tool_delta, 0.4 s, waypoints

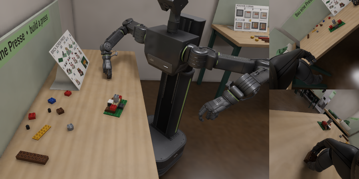R -133 717 1227, 0 100 0, 23 0 -97, 26, tips 13 21 104, 20 59 106, 5 59 105, -8 34 54, -18 32 49. L 354 535 607, 0 100 0, 99 0 14, 40, tips 13 -13 104, 20 -65 105, 5 -65 105, -8 -34 55, -18 -33 50. Base. Camera 737, 4 56 83, 100 -8 0

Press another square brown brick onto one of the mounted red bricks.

R500505488500500498484t504533485i498480494m500482493r500500497l501501497 L500500500500500500499t500500500m500500500r500500500l500500499 B500500500
